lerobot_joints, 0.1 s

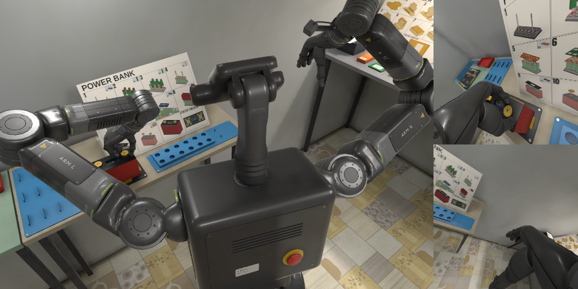R joints 137 68 -69 116 -79 110 -130, 360 -298 339, 0 0 -100, 100 0 0, 96, tips 15 -12 123, 21 106 124, 4 106 125, -13 107 122, -28 104 102. L joints 131 47 -117 121 83 -106 139, 438 283 104, 0 1 -100, -30 -96 -1, 28, tips 15 -26 124, 24 -68 125, 6 -68 125, -10 -40 66, -21 -39 59. Torso joints 189. Base. Camera -308 160 761, 71 -18 -67, -27 -96 -2
{"right_j1.pos": 136.8, "right_j2.pos": 67.8, "right_j3.pos": -68.7, "right_j4.pos": 116.2, "right_j5.pos": -79.4, "right_j6.pos": 109.6, "right_j7.pos": -129.6, "right_grip.pos": 100, "right_thumb_x.pos": 14.9, "right_thumb_y.pos": -12.0, "right_thumb_z.pos": 123.1, "right_index_x.pos": 21.1, "right_index_y.pos": 105.7, "right_index_z.pos": 124.2, "right_middle_x.pos": 4.0, "right_middle_y.pos": 106.3, "right_middle_z.pos": 125.3, "right_ring_x.pos": -12.5, "right_ring_y.pos": 106.7, "right_ring_z.pos": 121.6, "right_little_x.pos": -28.1, "right_little_y.pos": 104.4, "right_little_z.pos": 102.2, "left_j1.pos": 131.4, "left_j2.pos": 47.3, "left_j3.pos": -117.3, "left_j4.pos": 121.4, "left_j5.pos": 83.3, "left_j6.pos": -106.0, "left_j7.pos": 139.0, "left_grip.pos": 29, "left_thumb_x.pos": 14.8, "left_thumb_y.pos": -25.6, "left_thumb_z.pos": 124.3, "left_index_x.pos": 24.2, "left_index_y.pos": -68.2, "left_index_z.pos": 125.4, "left_middle_x.pos": 6.5, "left_middle_y.pos": -68.4, "left_middle_z.pos": 125.4, "left_ring_x.pos": -9.9, "left_ring_y.pos": -40.1, "left_ring_z.pos": 65.8, "left_little_x.pos": -21.4, "left_little_y.pos": -39.1, "left_little_z.pos": 59.5, "t1.pos": 188.6, "forward.pos": 0.0, "left.pos": 0.0, "turn_left.pos": 0.0}

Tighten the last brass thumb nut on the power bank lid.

{"right_j1.pos": 136.8, "right_j2.pos": 67.8, "right_j3.pos": -68.7, "right_j4.pos": 116.2, "right_j5.pos": -79.4, "right_j6.pos": 109.6, "right_j7.pos": -129.6, "right_grip.pos": 100, "right_thumb_x.pos": 14.9, "right_thumb_y.pos": -12.0, "right_thumb_z.pos": 123.1, "right_index_x.pos": 21.1, "right_index_y.pos": 105.6, "right_index_z.pos": 124.3, "right_middle_x.pos": 3.9, "right_middle_y.pos": 106.3, "right_middle_z.pos": 125.3, "right_ring_x.pos": -12.6, "right_ring_y.pos": 106.7, "right_ring_z.pos": 121.6, "right_little_x.pos": -28.2, "right_little_y.pos": 104.3, "right_little_z.pos": 102.2, "left_j1.pos": 131.5, "left_j2.pos": 47.4, "left_j3.pos": -117.3, "left_j4.pos": 121.5, "left_j5.pos": 83.3, "left_j6.pos": -106.0, "left_j7.pos": 138.9, "left_grip.pos": 22, "left_thumb_x.pos": 14.8, "left_thumb_y.pos": -29.6, "left_thumb_z.pos": 124.3, "left_index_x.pos": 24.2, "left_index_y.pos": -64.2, "left_index_z.pos": 125.4, "left_middle_x.pos": 6.5, "left_middle_y.pos": -63.9, "left_middle_z.pos": 125.4, "left_ring_x.pos": -9.9, "left_ring_y.pos": -40.1, "left_ring_z.pos": 65.3, "left_little_x.pos": -20.8, "left_little_y.pos": -39.2, "left_little_z.pos": 58.7, "t1.pos": 188.5, "forward.pos": 0.0, "left.pos": 0.0, "turn_left.pos": 0.0}
